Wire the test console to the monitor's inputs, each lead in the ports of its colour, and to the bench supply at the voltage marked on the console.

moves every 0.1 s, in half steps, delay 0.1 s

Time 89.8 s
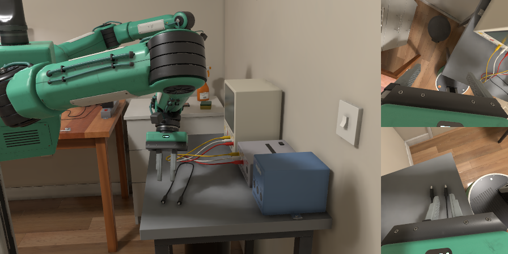C518 R480607459495586449400499508024e494520403 L493560605500600500534500406110e408518640

R494530480500508500500
R494540477500508500500
R496540482
R496534490500502500500
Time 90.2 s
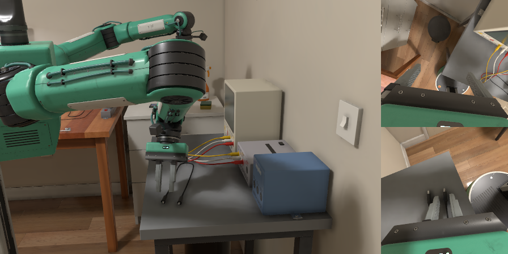C518 R480615455493586450401499513024e494525400 L493560605500600500534500406110e408518640

R497522497
R499510499
R500504500501500499500
hold
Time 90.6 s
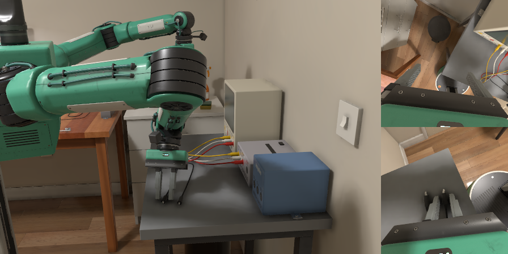C518 R479618454493586450401499513024e494527401 L493560605500600500534500406110e408518640

hold
R499504499500500500476
hold
hold
R499504499
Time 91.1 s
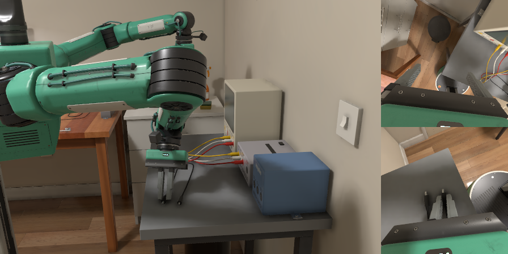C518 R479618454492586449401499513010e494527401 L493560605500600500534500406110e408518640

hold
R499502499
R500496500
R500486500503496500500
R503474500501490499500e496480499
R508464503500484500500e497472506
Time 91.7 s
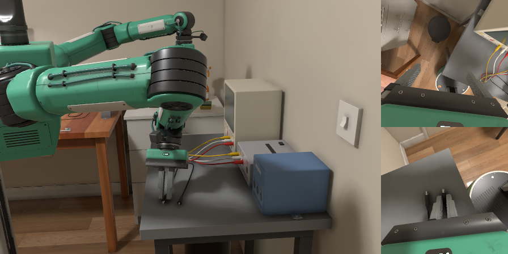C518 R480616454494586450401499511010e494525400 L493560605499600500534500406110e408519640

R516458507500478500500
R520456508500470500500
R523458511499466499500
R527462513499464499500
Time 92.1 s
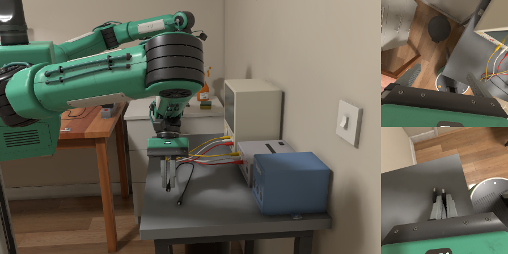C518 R484608456503586450400499492010e493519401 L493560605500600500534500406110e408518640

R530468513500464500500
R533476516500464500500
R538486518500464500500
R542494523500464500500
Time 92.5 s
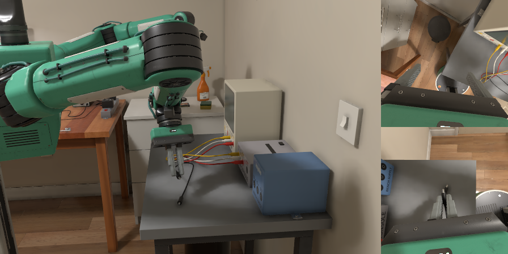C518 R491602460517586453406499465010e492515402 L493560605500600500534500406110e408518640

R544496524501464499500e501492513
R545498523500464497500e501490510
R545498523501464499500
R544498524500464500500
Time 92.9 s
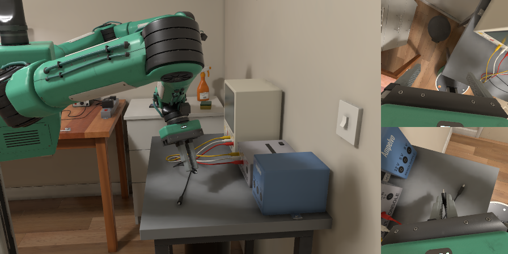C518 R501601465530586459420499440010e492514403 L493560605500600500534500406110e408519640

R544498524500464500500
R544498524500464500500
R542498523501464499500
R542498523501464499500
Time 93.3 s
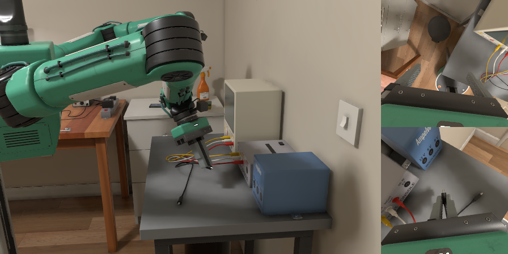C518 R511601471539587469439499421010e492514403 L493560605500600500534500406110e408519640

R540500523500464500500
R534502520500464500500e499498496
R527508516501462499500
R518512513501462499500e497528475
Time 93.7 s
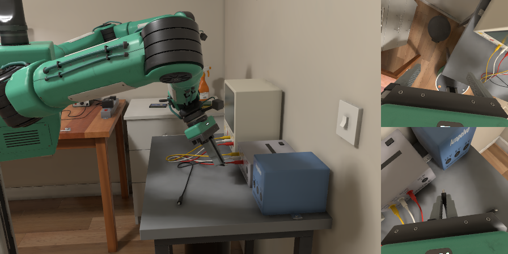C518 R520602476546587482464499407010e492514401 L493560605500600500534500406110e408518640

R513518507500464500500e497540469
R510520504500464500500e494528472
R507520504500466500500e494518480
R504518504500470500500
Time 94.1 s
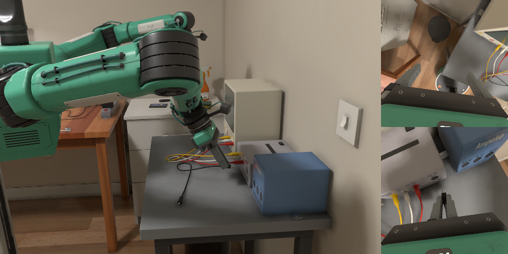C518 R523606478549587495491500400010e490520395 L493560605500600500534500406110e408519640

R503514503500478500500
R501508501501486499500
R500502500501492499500
R497500500500496500500
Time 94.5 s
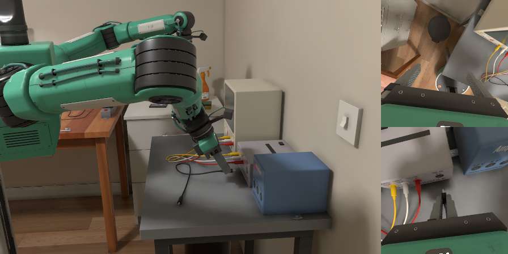C518 R524609478550587503506500400010e489522392 L493560605500600500534500406110e408519640

R497498500
hold
hold
R514498503
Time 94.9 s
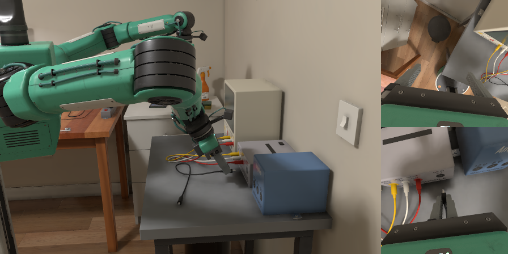C518 R524610478549587504507500400010e489522392 L493560605500600500534500406110e408519640

R530498504
R534498503
R533498501
R527496501
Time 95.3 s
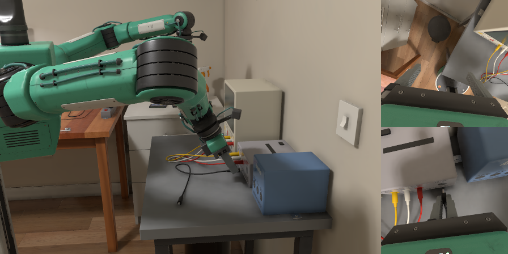C518 R531610479549587504507500400010e490522394 L493560605500600500534500406110e408519640

R520496500
R517496500
R520494500
R525494500
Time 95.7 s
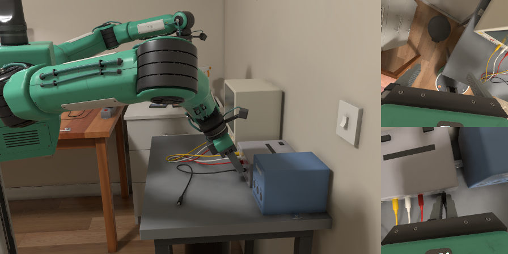C518 R534609479548588504507500400010e490522394 L493560605500600500534500406110e408519640

R527494501
R524494501
R523494500
R513496499500500492500
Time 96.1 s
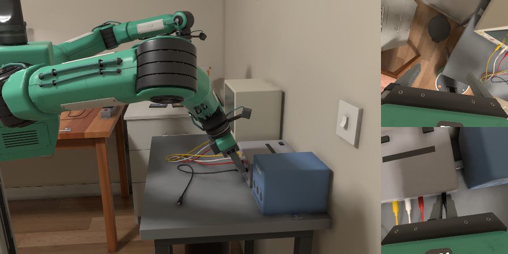C518 R535609479546589503507500400010e491522395 L492560605500600500534500406110e408519640

R503498500e501496504
R499498499
R496498499
hold
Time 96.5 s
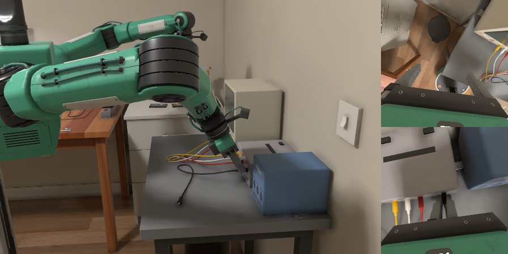C518 R535610479549587503508500400010e491522395 L493560605499600500534500406110e408519640

hold
hold
hold
hold
R497498500500500500514
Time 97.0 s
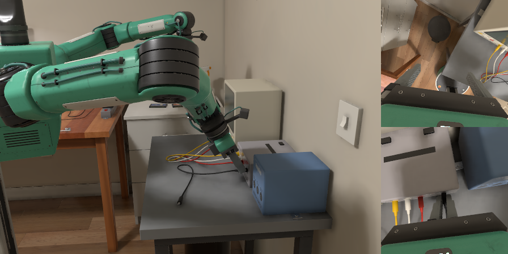C518 R535610479550587503508500400010e491522395 L493560605500600500534500406110e408519640

hold
hold
hold
R499496499
R496488499500502500500
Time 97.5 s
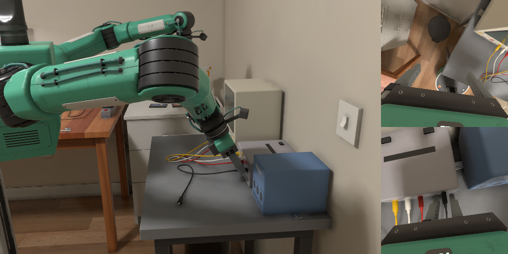C518 R535609479549587503508500400024e491522395 L493560605500600500534500406110e408519640

R490482499500504500500
R483474497500510500500
R477470497500518500500
R472472494501526499500
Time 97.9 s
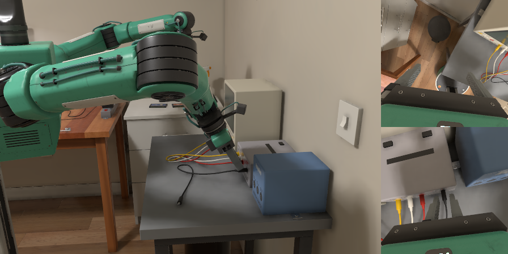C518 R532604479550587499499500400024e490519395 L493560605500600500534500406110e408519640

R467480493500534500500
R466486492500536500500
R466490489500536500500
R466494483500538500500e507490521
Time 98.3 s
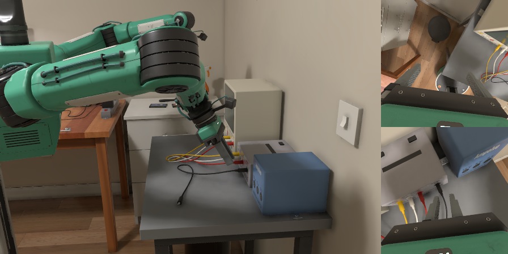C518 R525601477548587487473500404024e491518398 L493560605500600500534500406110e408519640

R466496480500538500500
R465498479500538500500
R465500479500538500500
R466500477500538500500
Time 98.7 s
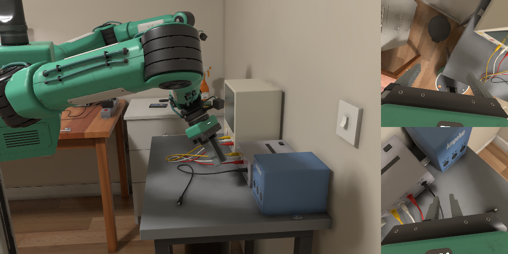C518 R517601472542587473446500416024e492517401 L493560605500600500534500406110e408519640

R465500479500538500500
R465500479499538501500
R465502479499536501500
R465502479500536500500
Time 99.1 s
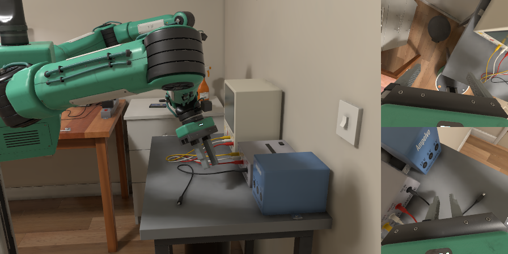C518 R510601468533586462425499434024e493518402 L493560605500600500534500406110e408519640

R462500479500538500500e503502506
R463500480500538500500e501498504
R463500480500538500500
R465504479500538500500
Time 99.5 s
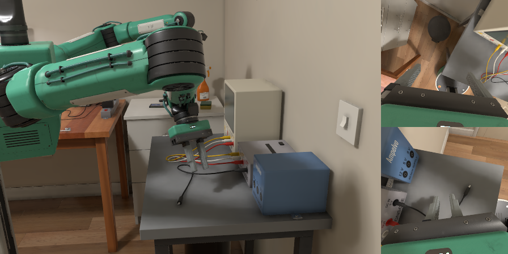C518 R502602463520586454409500459024e493519402 L493560605500600500534500406110e408519640

R466506480500538500500
R467510482500538503500
R469514483501536501500
R470514484500532500500
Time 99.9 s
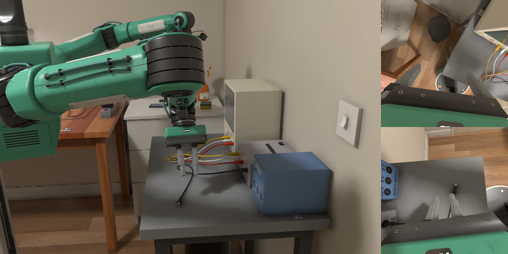C518 R495604459506586450401499487024e493522400 L493560605500600500534500406110e408519640

R475512486500528500500
R482508490500520500500
R489504494500512500500
R494500497500506500500
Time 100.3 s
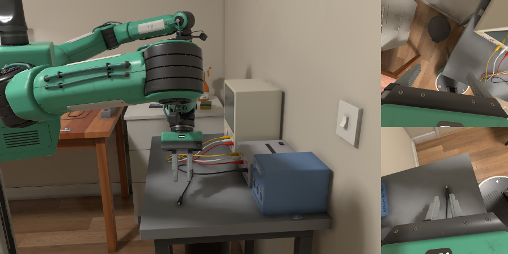C518 R491606457498586450400499503024e493524398 L493560605500600500534500406110e408519640

hold
hold
R497508494500504500500
R496518490500510500500
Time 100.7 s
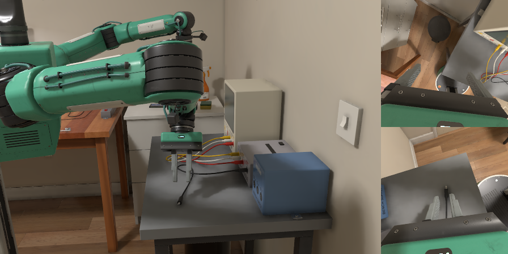C518 R491607456497586450400499505024e492524398 L493560605500600500534500406110e408519640

R494530486500514500500e501514499
R494540483500514500500e501518496
R496540484e503520500
R497534492500502500500
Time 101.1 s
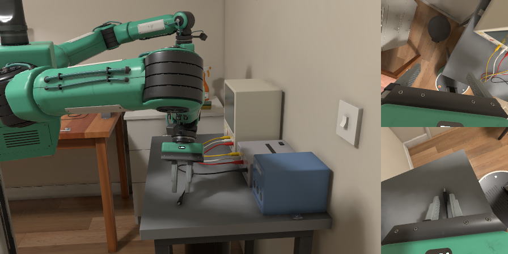C518 R490615453492586450401499514024e493528396 L493560605500600500534500406110e408518640

R497522497
R497510500
hold
hold
R500502500500500500476
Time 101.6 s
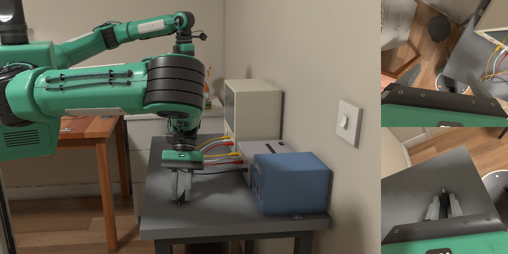C518 R490618453492586450401499514024e493529397 L493560605500600500534500406110e408518640

hold
hold
hold
R499500499
hold
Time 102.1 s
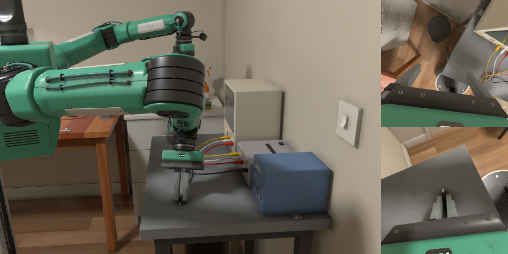C518 R490618453492586449401499514010e493529397 L493560605500600500534500406110e408518640

R499494499
R500484497503498500500
R503474497500492500500
R507466496500484500500
R513462493500476500500
